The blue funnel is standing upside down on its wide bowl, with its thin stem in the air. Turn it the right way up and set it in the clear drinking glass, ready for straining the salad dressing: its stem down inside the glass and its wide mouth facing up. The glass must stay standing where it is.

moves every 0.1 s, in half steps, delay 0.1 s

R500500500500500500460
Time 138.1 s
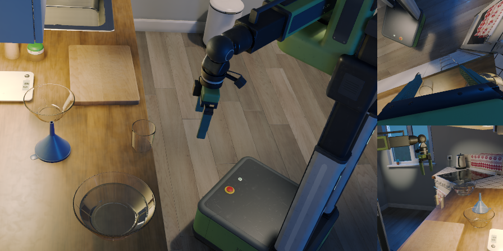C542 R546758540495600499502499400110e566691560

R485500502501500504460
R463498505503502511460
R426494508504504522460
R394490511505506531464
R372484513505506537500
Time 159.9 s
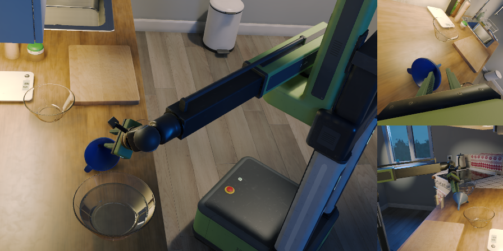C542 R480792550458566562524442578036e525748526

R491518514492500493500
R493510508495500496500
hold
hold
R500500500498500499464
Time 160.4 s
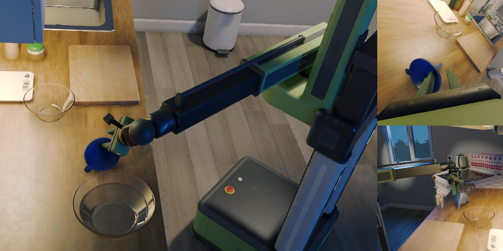C542 R478796553461572558522446581036e522748531

hold
R500500500
R500500500500500500500
hold
hold
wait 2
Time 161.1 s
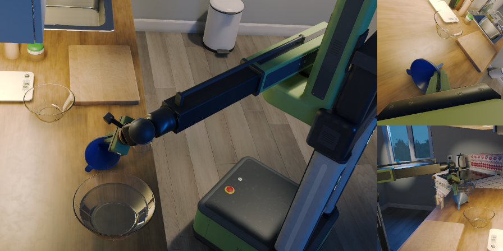C542 R478796553461572557522447582006e522747532

R500498500
R500484500e501486498
R500466500e500466500
R499444502e501450498
R499432502e504444495
R500428500e504442495
R500430500e504442495
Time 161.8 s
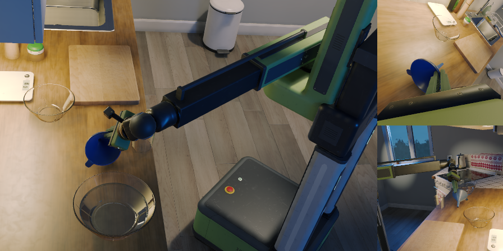C542 R478789553461572558522446581006e522741531

R500436500e501442498
R499450502e496446505
hold
hold
hold
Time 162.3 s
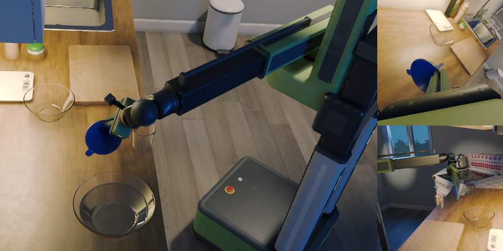C542 R478777553461572558522446582006e522729531

hold
R504486495506500506500
R508474494511498512500
R518466495507492523500
R526466504498486533500
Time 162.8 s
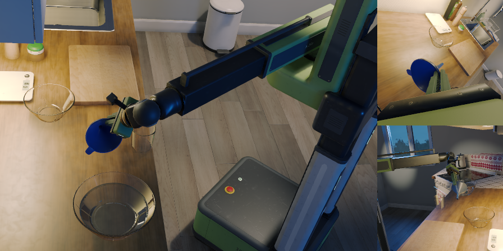C542 R478775552459569560524445580006e523729530

R534472513486482538500
R538478518478480537500
R540484521473478533500
R539486523470478530500
R539488523466476527500
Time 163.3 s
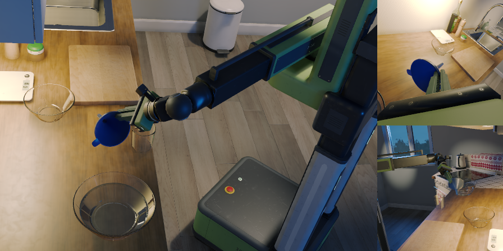C542 R486770555435561545525461589006e544729541

R539488523465476525500
R537488522462476520500
R533488523461476517500
R527490521460476515500
R521490521457476510500
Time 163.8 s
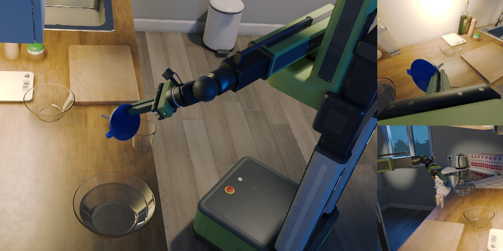C542 R493768559420558517513489599006e563729564

R512492521456476505500
R505492523457476503500
R497496522457476497500
R488496524458476493500
R480498523461478492500
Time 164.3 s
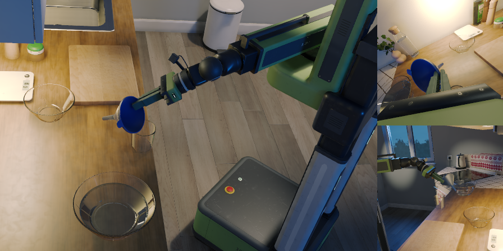C542 R495767563418556488497517599006e569729587

R476496524463478491500
R476496528466480487500
R478496531468480488500
R484496537471482485500
R489498541472482483500
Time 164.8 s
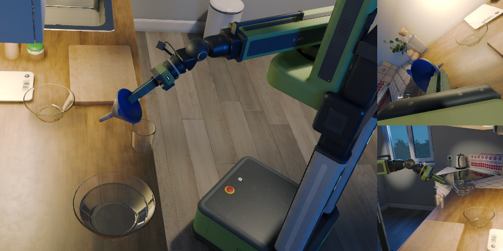C542 R491766569428556459484544588006e562729607

R502498549471480478500
R511498554470478476500
R523496555469476471500
R533498554470474468500
R539500550473474464500
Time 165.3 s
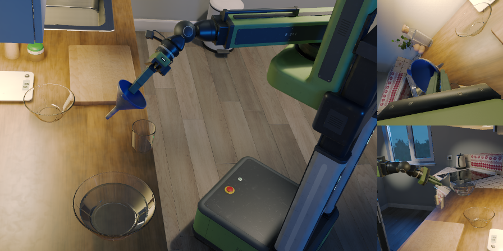C542 R492766580444556438482564574006e554729626

R541502542478474462500
R537506535483476461500
R531510527488476458500
R525512520490476457500
R520512517495474456500
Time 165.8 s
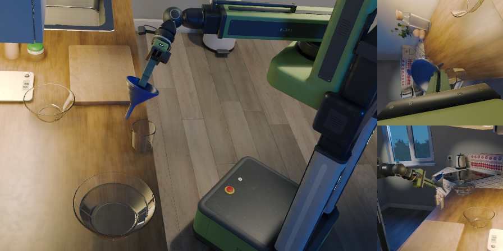C542 R500767588472557423489578561006e545729643

R515510511498478460500
R515510507501480465500
R518508503502486473500
R520506502503490482500
R516504501
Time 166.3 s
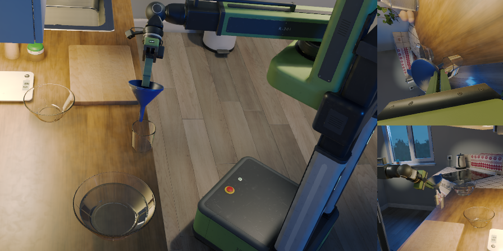C542 R503769590497559420500580559006e530729646

R510502501502498494500
hold
hold
hold
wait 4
R499508496504498501500
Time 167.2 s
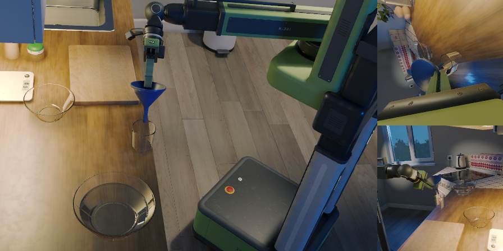C542 R505769590501560420502580560006e529729646

R499520491510498501500
R498534480519498500500
R498544472525500500500
R500550466529500501500
R500552466531500501500
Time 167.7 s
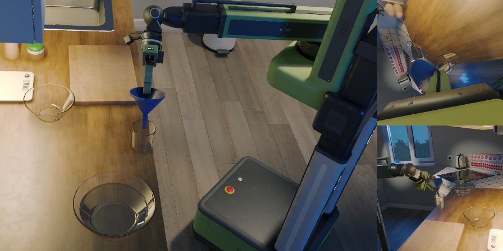C542 R505775587501568427502573568006e528729641

R501552469533500502500
R500550473535500501500
R500544481533500502500
R500536487529500501500
R500526492521500500500
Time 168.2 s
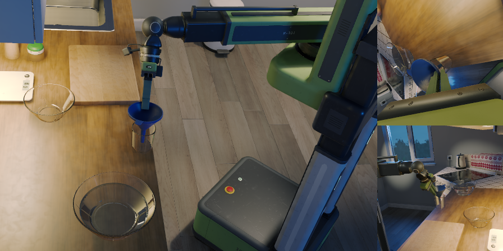C542 R505785581501583445501555583006e528729626

R499516496515500500500
hold
R500504500
hold
hold
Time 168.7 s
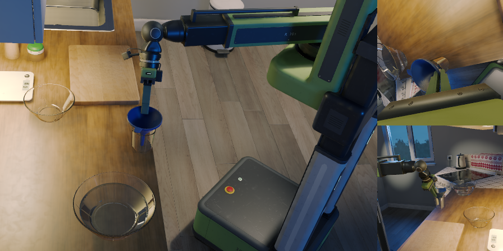C542 R505788580501588452501548588006e528729620

R500500500500500500524
hold
hold
hold
R499498502
R500492506492500500500
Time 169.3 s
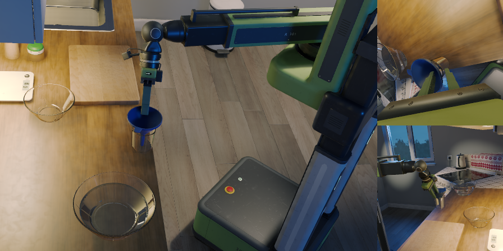C542 R505788580501588452501548588030e528729619

R500482513485500500500
R499466523473500500500
R500452534465500499500
R498440547458500500500
R499434558456500499500
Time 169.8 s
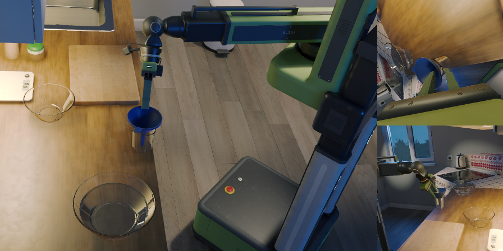C542 R505783583501581442501558581030e528729628

R498432566458500500500
R498432573461500498500
R499440569466500500500
R499448563473500500500
R500462548479500500500
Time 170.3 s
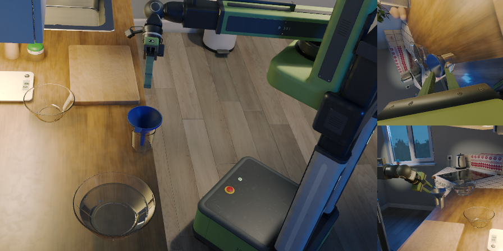C542 R504770597501562421502579562030e529729651

R497472535485500500500
R500484521
hold
hold
hold
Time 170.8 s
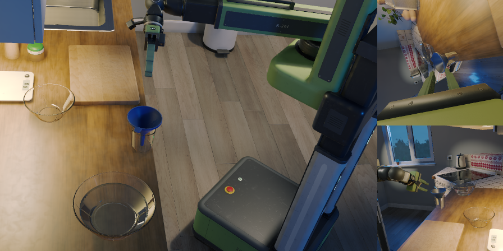C542 R504765604501554416502584554030e529729660

hold
hold
hold
hold
hold
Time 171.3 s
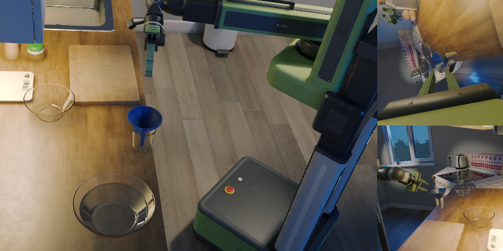C542 R504765604501553415502585553030e529729660

hold
hold
hold
hold
hold
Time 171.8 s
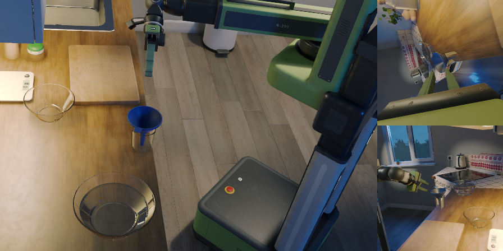C542 R504765604501553415502585553030e529729660

done
